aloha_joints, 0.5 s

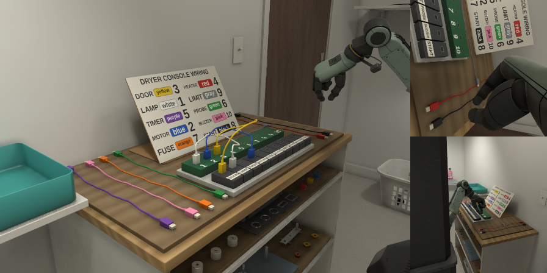R joints 44 20 111 -33 -101 -10, 379 -456 1023, -47 -19 -86, 50 -86 -8, 0, tips 19 42 149, 21 70 150, 8 52 89, -13 48 79. Torso joints 697. Base. Camera 1537 -23 1267, -72 -62 -32, -65 76 0
[0.761, 0.354, 1.942, -0.577, -1.755, -0.181, 0.00, 0.019, 0.042, 0.149, 0.021, 0.070, 0.150, 0.008, 0.052, 0.089, -0.013, 0.048, 0.079, 0.697, 0.000, 0.000, 0.000]

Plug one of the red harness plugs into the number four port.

[1.048, 0.383, 1.869, 0.094, -1.760, -0.663, 0.00, 0.019, 0.044, 0.149, 0.022, 0.067, 0.150, 0.008, 0.052, 0.089, -0.013, 0.049, 0.079, 0.697, 0.000, 0.000, 0.000]
